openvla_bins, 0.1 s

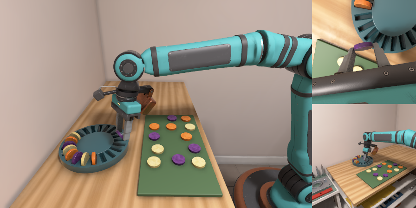R -112 95 588, -16 93 34, -60 -37 71, 43. Base. Camera 455, 1 -89 -45

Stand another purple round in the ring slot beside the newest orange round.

119 132 124 120 126 140 91 128 128 128
